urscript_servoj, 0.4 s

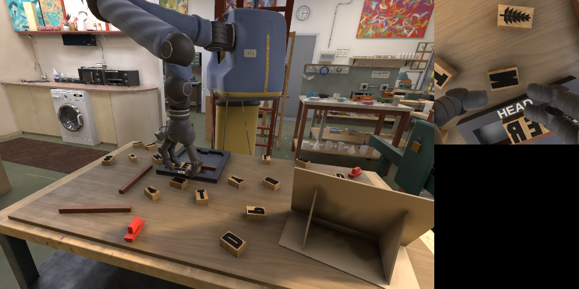R joints 103 59 -123 102 -68 2 -84, 711 -484 939, -1 0 -100, -82 -57 0, 47, tips 0 -35 159, 15 34 160, -15 34 160. Torso joints 804. Base. Camera 1319 -522 1266, -90 23 -36, 24 97 3
servoj([1.8048, 1.0345, -2.1469, 1.7768, -1.1846, 0.0417, -1.4608])
rq_move(177)
set_thumb([0.000, -0.035, 0.159])
set_index([0.015, 0.034, 0.160])
set_middle([-0.015, 0.034, 0.160])
set_torso([0.804])
set_base([0.000, 0.000, 0.0000])

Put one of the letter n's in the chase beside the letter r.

servoj([1.7943, 1.0196, -2.1643, 1.7281, -1.1575, 0.0503, -1.7354])
set_middle([-0.015, 0.033, 0.160])
set_base([0.000, 0.000, 0.0005])
